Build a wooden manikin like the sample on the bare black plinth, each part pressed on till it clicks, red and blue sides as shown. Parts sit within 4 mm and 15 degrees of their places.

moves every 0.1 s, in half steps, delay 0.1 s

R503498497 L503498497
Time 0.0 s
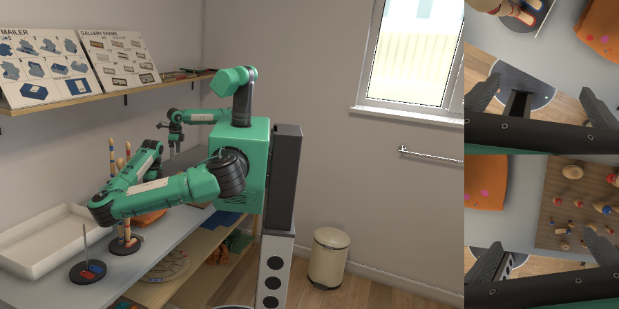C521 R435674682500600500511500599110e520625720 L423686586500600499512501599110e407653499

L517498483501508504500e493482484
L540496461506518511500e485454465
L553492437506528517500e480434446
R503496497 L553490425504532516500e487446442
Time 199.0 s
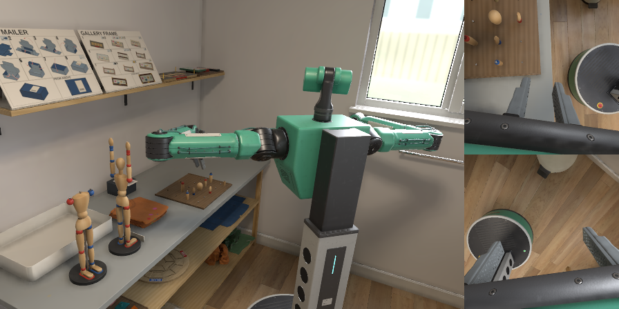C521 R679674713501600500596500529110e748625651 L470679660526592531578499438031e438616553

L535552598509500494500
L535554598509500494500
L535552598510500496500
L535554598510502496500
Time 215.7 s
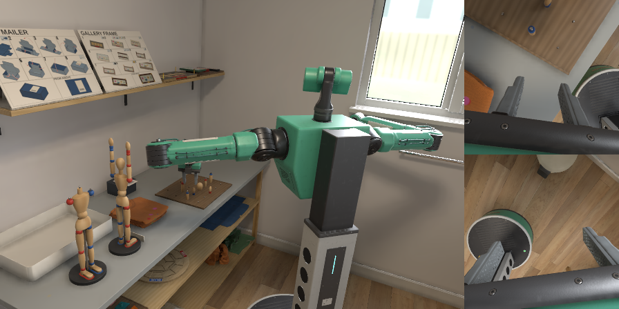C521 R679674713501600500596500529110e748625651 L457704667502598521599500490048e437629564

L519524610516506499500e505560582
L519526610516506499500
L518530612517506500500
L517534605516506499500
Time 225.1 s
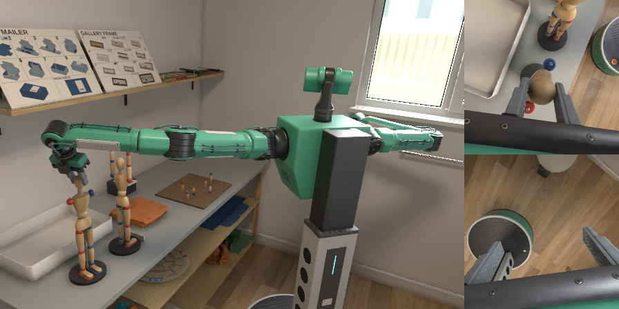C521 R679674713500600500596500529110e748625651 L374645527509591540597500477033e460601515

L500520503
L497508500
L497494497
L497492497
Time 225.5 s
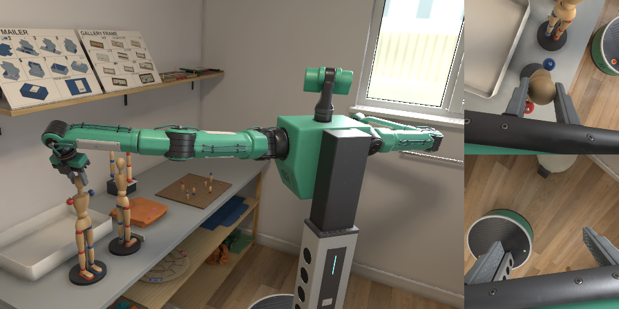C521 R679674713500600500596500529110e748625651 L374645527510591540597500476033e460601515

hold
hold
L503492497
L503492497
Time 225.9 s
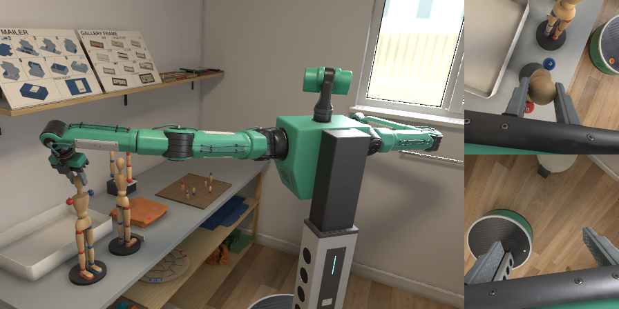C521 R679673713501600500596500529110e748626651 L374645527511591539597499476033e460601516

hold
L501494499
L501498499501500501511
hold
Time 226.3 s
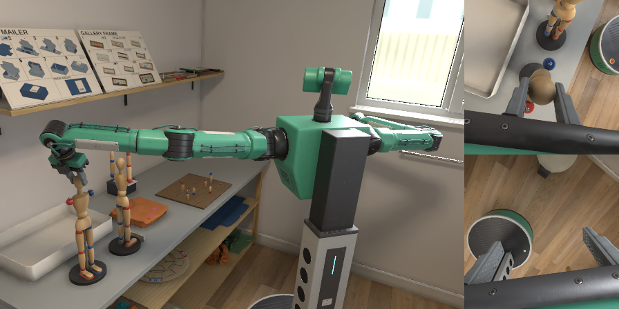C521 R679673713501600500596500529110e748625651 L374645527511591540597499476033e460601516

hold
hold
L503496497
L500476489
L501452479
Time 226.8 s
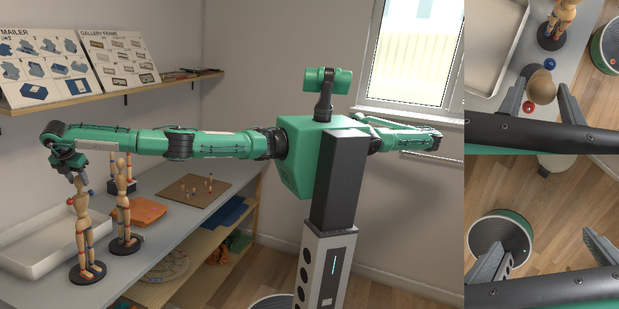C521 R679674713501600500596500529110e748625651 L374645527510591540597499476044e460601516

L514428477499500501500
L534418483496500501500e530450482
L564426496493498501500e569444448
L590442509492496503489e599448424
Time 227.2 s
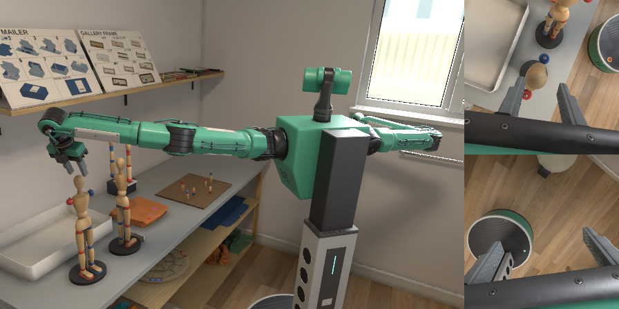C521 R679673713501600500596499529110e748625651 L376632523510592539597500476044e462595516

L606464519492498503500e609460423
L609482527492498503500e606468434
L606498539492496503500e601476445
L603508547493496501500e591478458
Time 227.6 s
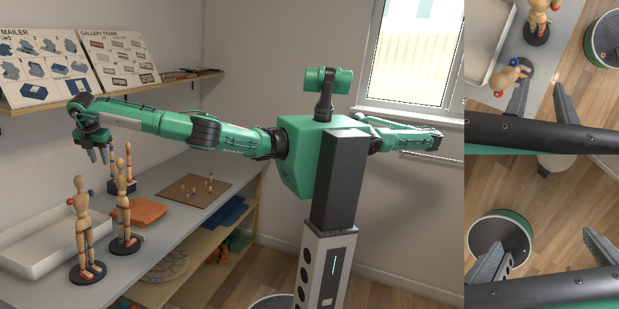C521 R679674713501600500596500529110e748625651 L393624526507594532598500478033e483585501

L599518554494498500500e572502462
L592526558494498500500e550554456
L583536567493498501500e527596456
L573542571494498500500e510600468
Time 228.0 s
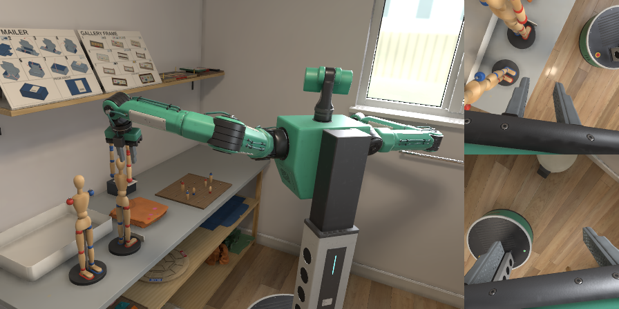C521 R679674713500600500596500529110e748625651 L414626536505596527598500480033e499587492

L566548575494498500500e497578483
L562552582e496544493
L553554588497500500500e489520500
L548554588497502500500
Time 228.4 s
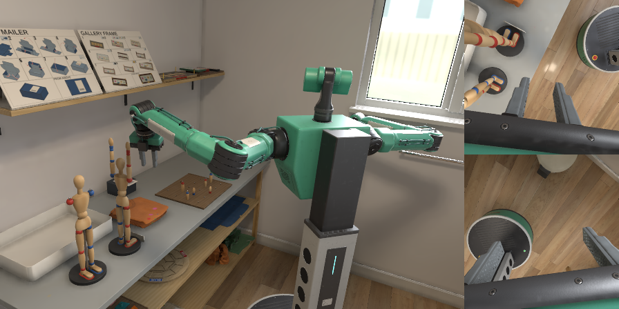C521 R679673713501600500596500529110e748625651 L431637554504598521598500482033e500602487

L541554592
L535556592499504499500
L528556593500506500500
L524554595500506500500
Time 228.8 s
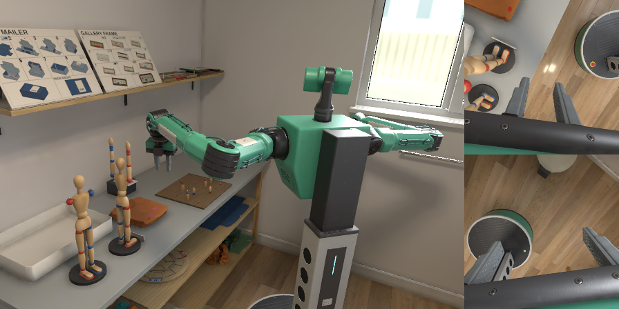C521 R679674713500600500596500529110e748625651 L440649573504598519598500481033e493603490

L519552596500506500500
L517550599500508500500
L512550600503508500500
L510550600503508500500
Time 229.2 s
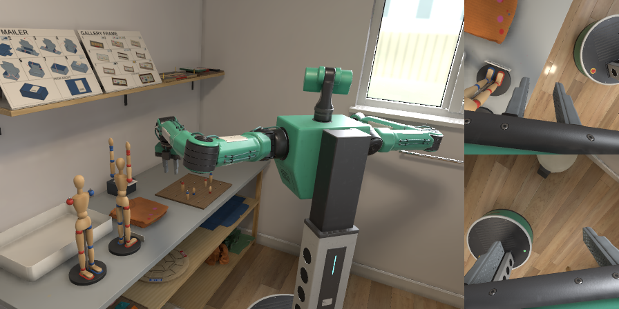C521 R679674713500600500596500529110e748625651 L443659591504598518597500477033e477602499

L505546599503510500500
L503544599503512500500
L501544600503512500500
L501544600503510500500
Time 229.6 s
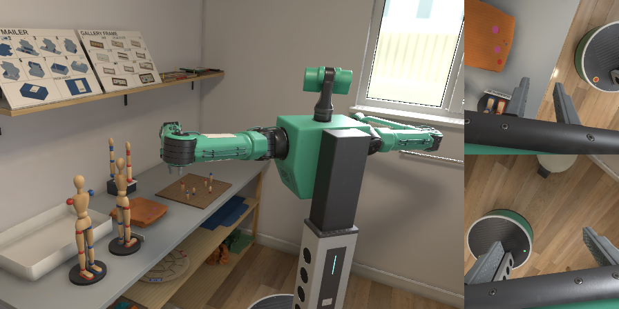C521 R679674713500600500596500529110e748625651 L445670615506598518595500469033e459605515

L500544602503512500500
L497542602503512500500
L495542603503512500500
L495542603503512500500
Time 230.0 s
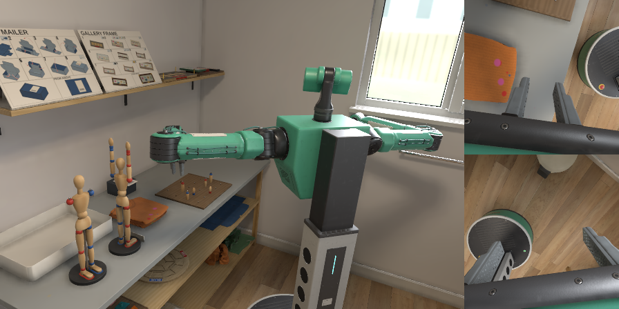C521 R679674713501600500596500529110e748625651 L444680637508598519592500461033e445611536

L494542602503514500500
L491542602503514500500
L490544600503512500500
L491544602503512500500
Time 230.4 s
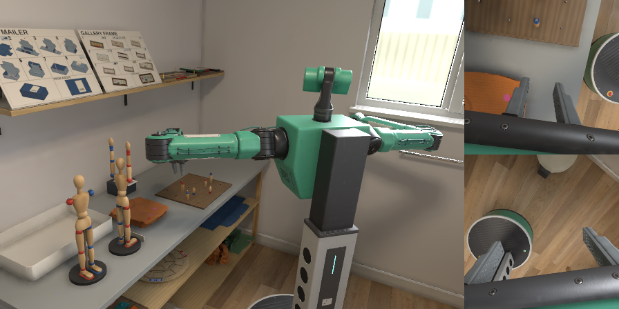C521 R679674713501600500596500529110e748625651 L443689659511598519588499452033e437620557

L491544599503514500500e491536605
L491544599503514500500e498536606
L488544599503514500500e505538602
L490550595504512499500e511538605
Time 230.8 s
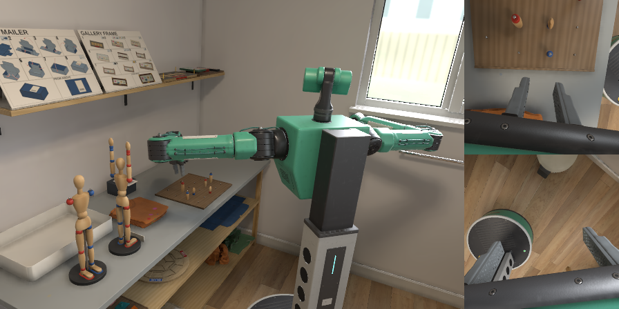C521 R679674713501600500596500529110e748625651 L441699681514597519583499444033e435629579

L491554590504512499500e518542598
L493554583503512500500e524542592
L496554561501508501500e522534574
L497546540501504501500
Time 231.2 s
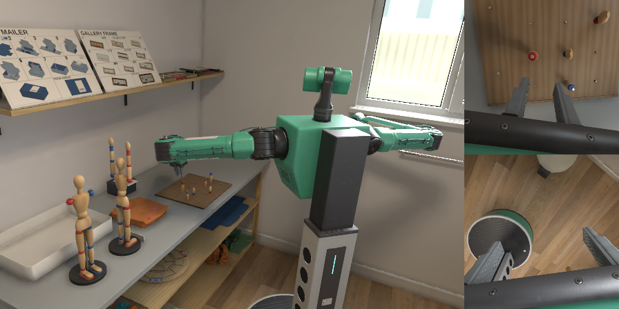C521 R679674713501600500596500529110e748624651 L439711701517597519577499436033e439637600

L497526517
L499508504
L500498497501500501500
hold
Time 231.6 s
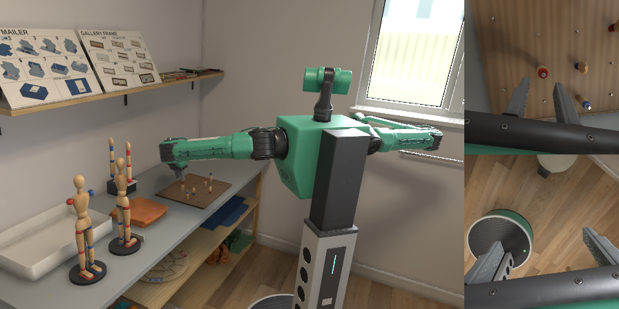C521 R679674713500600500596500529110e748624651 L438717706517597519576499435033e441641607

hold
L506526506
L510552510
L513560510
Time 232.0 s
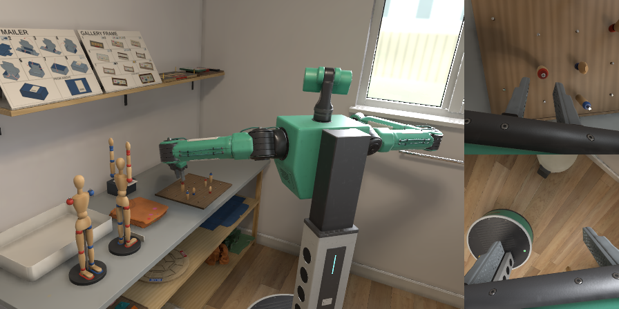C521 R679674713500600500596500529110e748624651 L439719707517597519576500435033e442642607

L510546507
L507532504
L506524503
hold
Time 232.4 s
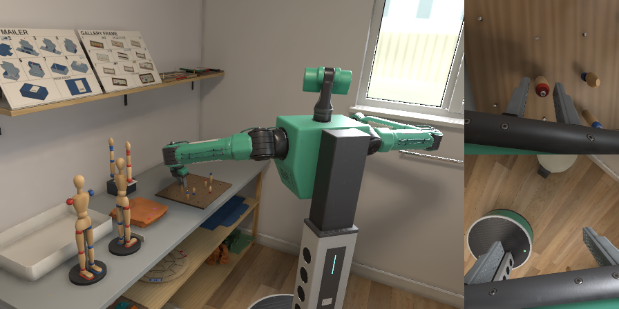C521 R679674713500600500596500529110e748624651 L441730709517597519576500435033e444647611

L501502499
L500498497
L500498497501500499467
hold
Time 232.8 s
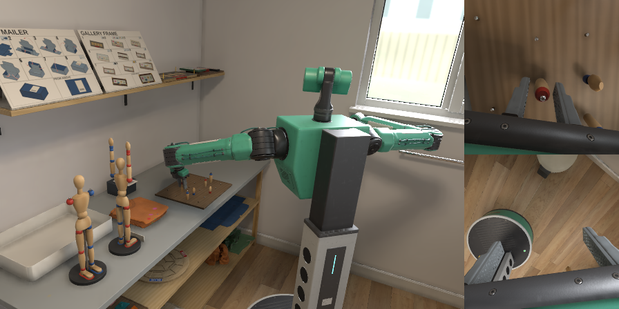C521 R679674713500600500596500529110e748624651 L441732709517597519576500435033e445648612

L500498497500500500500
hold
hold
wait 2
L500484500
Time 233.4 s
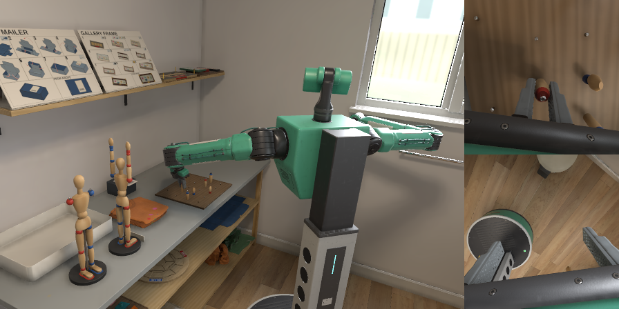C521 R679674713500600500596500529110e748624651 L441732709517597519576500435018e445648612

L500466497
L500454480499498501500
L500450460496498504500e480466466
L500448435493496507500e475458449
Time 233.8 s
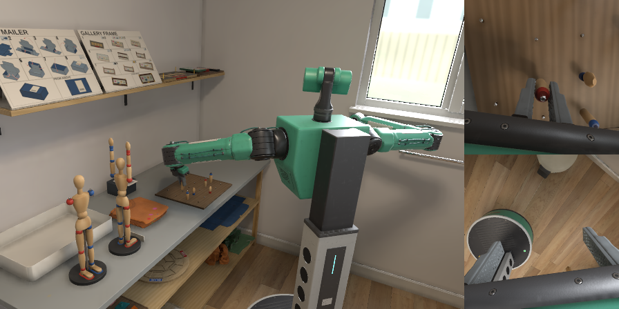C521 R679674713500600500596500529110e748624651 L441726708516597519576500435018e443645609

L500448415490494507500
L500452398489490508500
L500454393487490510500
L499458388486492508500
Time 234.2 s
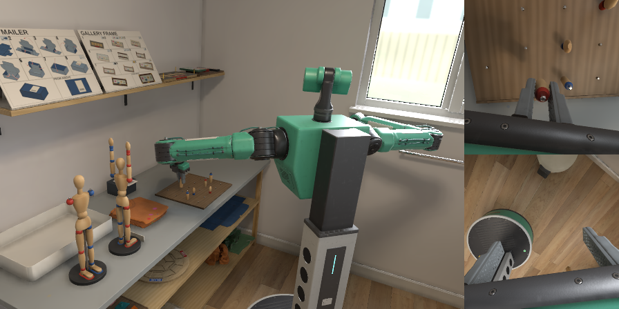C521 R679674713500600500596500529110e748624651 L441716692510599514579501439018e438636595

L500462387484492507500
L500464387484490507500
L500466387484490510500
L499466385484490510500
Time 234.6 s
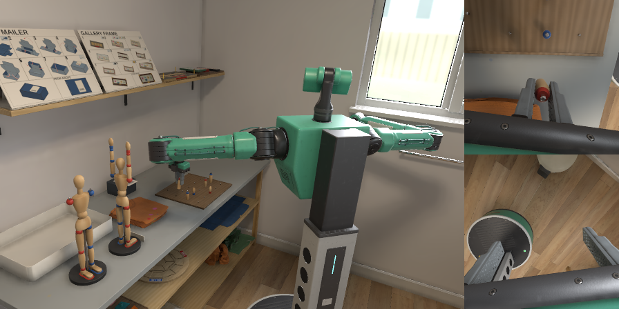C521 R679674713500600500596500529110e748625651 L442708668503600504583500444018e435629577

L499468385486490508500
L499468385484490507500
L499468385484492507500
L499470385484492507500
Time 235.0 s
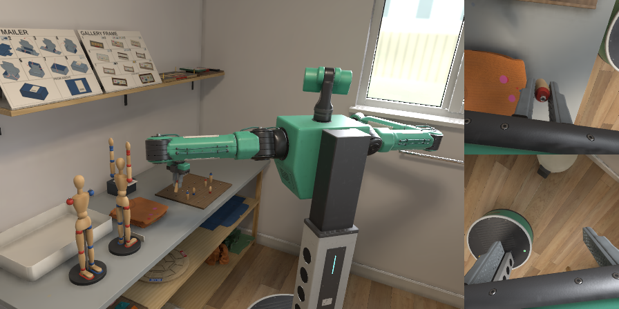C521 R679674713500600500596500529110e748625651 L442701645496600494587501451018e437622559

L498470384486490506500
L498470384486490506500e530468419
L498470384486490506500
L498472384486490506500
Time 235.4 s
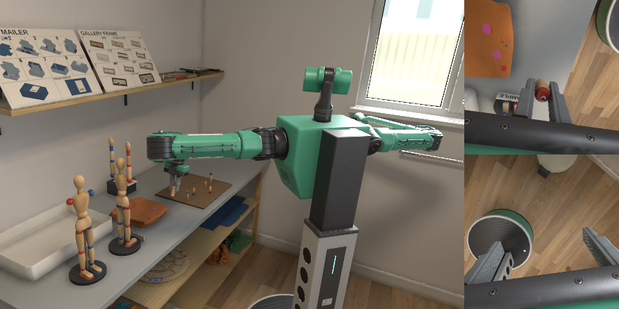C521 R679674713500600500596500529110e748625651 L441695621492598484590500456018e443614541

L496472383486490506500
L495470384486490506500
L493470385486490506500e555462428
L493472388487492504500e560468429
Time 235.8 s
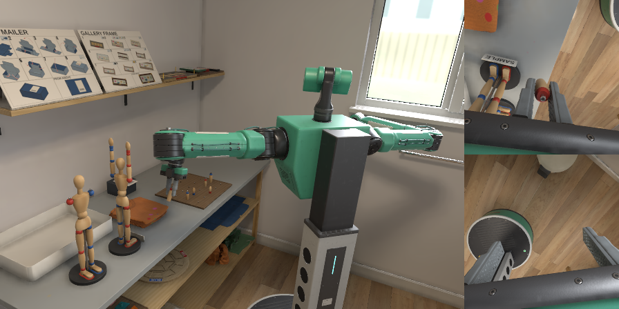C521 R679674713500600500596500529110e748625651 L441690600490596475592500462018e453605524

L492474387487492504500
L489474384489490503500
L486472384490490504500e575458442
L485472388492492503500e575462448
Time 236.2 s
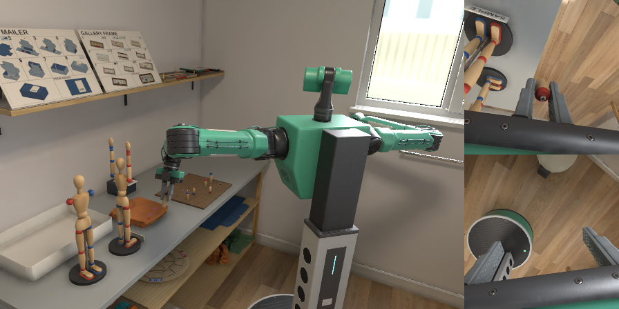C521 R679674713500600500596500529110e748625651 L439685576489593466595500468018e466596510

L482472388493492501500e575466454
L475472392496490501500e572472459
L468472394499490501500e571478461
L459470399503492500500e562486469
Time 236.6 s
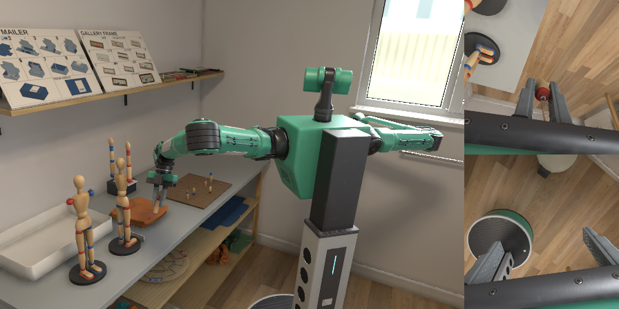C521 R679674713500600500596500529110e748625651 L435678550490591460597500475018e483589499

L451468405507492499500e551494475
L439464414511492497500e535504482
L430460426516490499500e518512487
L421456443521490499500
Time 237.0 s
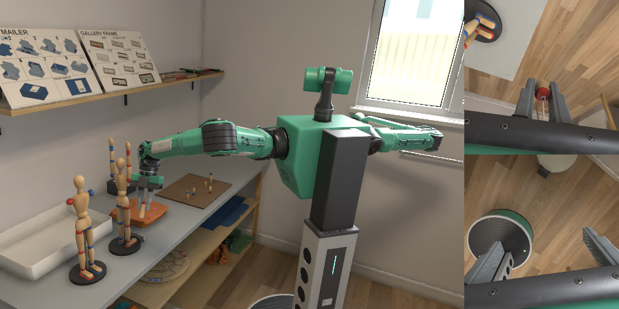C521 R679674713500600500596500529110e748625651 L425672530494593465598499482018e494588494

L415452454525492497500
L411446467527492496500
L408444476527490496500
L405442484528490497500
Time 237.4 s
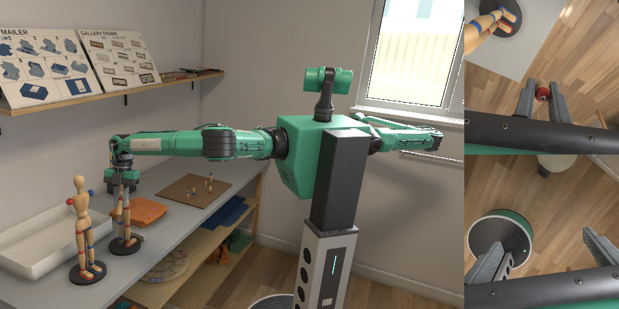C521 R679674713500600500596500529110e748625651 L410663521498598479599500487018e491592493

L407442488530490499500
L405442493531490500500
L405446495530490502500
L409454497528490500500
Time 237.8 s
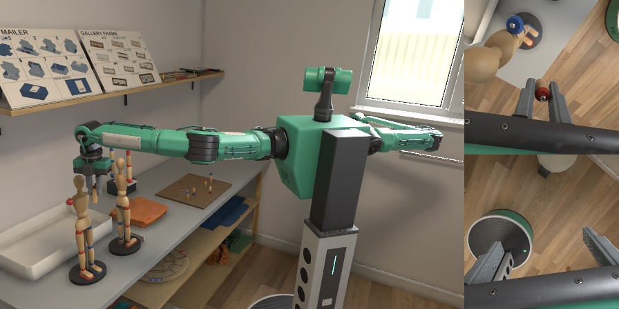C521 R679674713500600500596500529110e748625651 L390651518501600501600499494018e478597500

L419468501525492500500
L439492501520492500500
L462512501513494501500
L483512500
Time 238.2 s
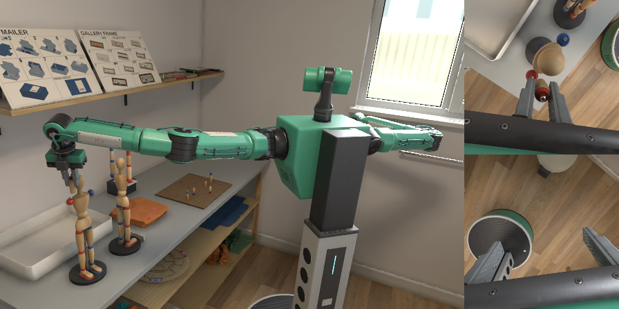C521 R679674713500600500596500529110e748625651 L372643517501598522600499500018e462601513

hold
hold
hold
L501498499
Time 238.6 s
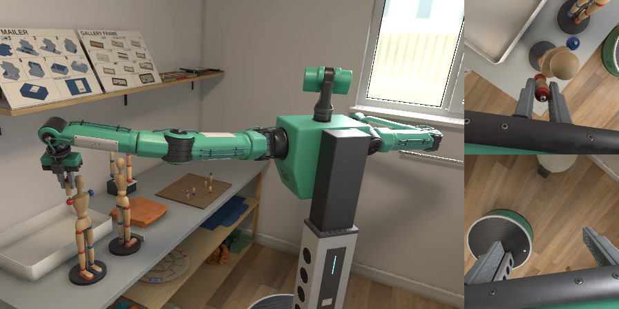C521 R679674713501600500596500529110e748625651 L368645518500597526600500502018e459603516

hold
L501502499
L501508499
L501510499
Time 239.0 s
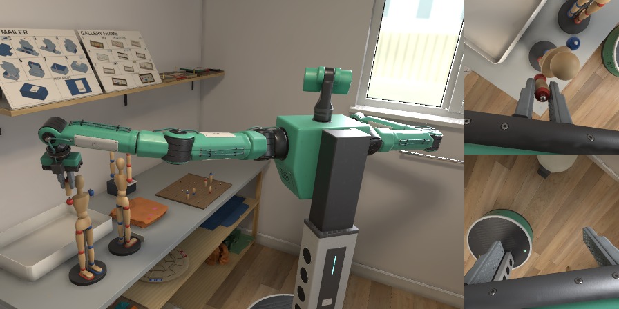C521 R679674713501600500596500529110e748625651 L368645518500597525600500502018e459603516

L503508500
L504508499
L503508497
L501508499
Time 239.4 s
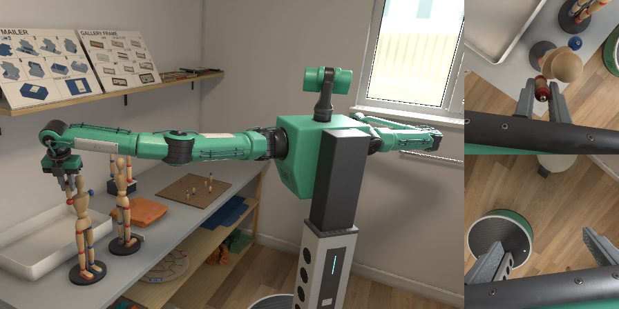C521 R679674713501600500596500529110e748625651 L368648518500597525600500502018e459604515

L503512500
L503516500
L501518501
L501522501
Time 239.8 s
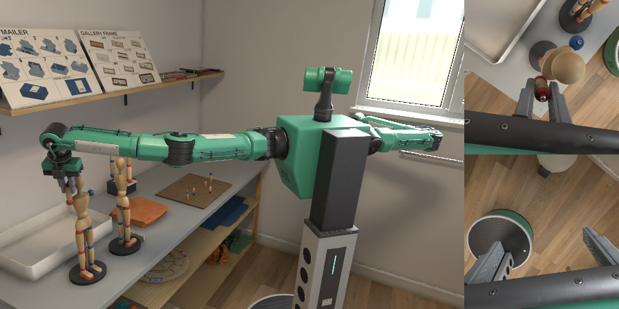C521 R679674713500600500596500529110e748625651 L368649518499597526600501502018e460605515

L500522503
L499514501
L500500500
L500494500
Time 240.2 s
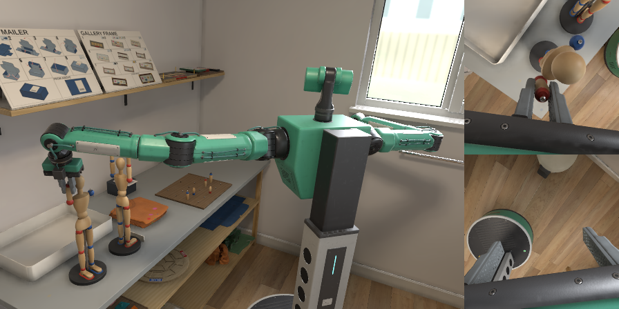C521 R680674713500600500596500529110e748625651 L368650518498597526600501502018e460606515

L501492499
hold
hold
L501496499
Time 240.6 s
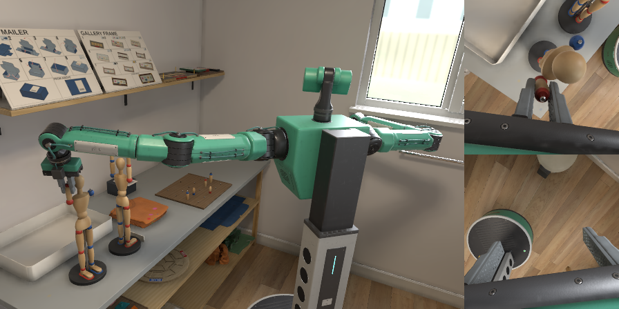C521 R679673713501600500596499529110e748625651 L368650518500597526600500502018e459606515

L501498499500500500511
hold
hold
L501500499
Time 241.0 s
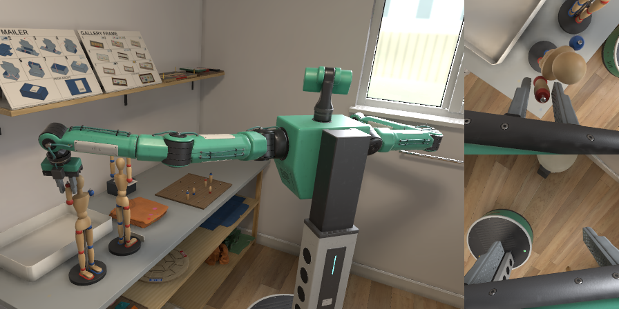C521 R679674713501600500596500529110e748625651 L368650518500597526600499502029e459606515

L501496496
L503474492
L504448487
L514424483499506501500
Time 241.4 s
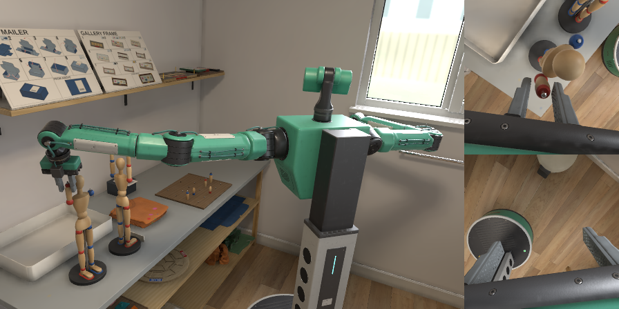C521 R679674713501600500596500529110e748625651 L368648517500597526600499502029e459605516

L528412483497512500500
L552408487494522500500e534444477
L574414497492532500504e558448456
L590428512490536501500e575460439
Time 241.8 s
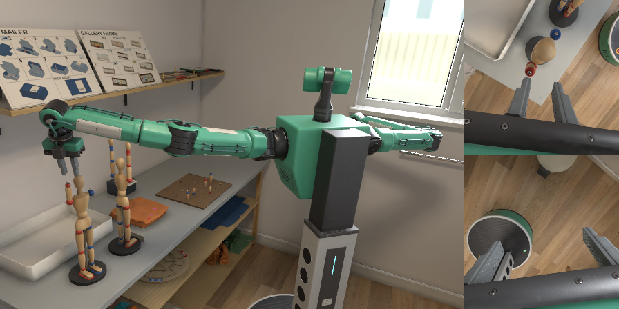C521 R679674713501600500596499529110e748625651 L375629514502598522600500490029e462596515

L597446527492536503500e581474437
L599466543493532501500e581482442
L596482557496528501500e569494451
L592496570499522499500e560500461
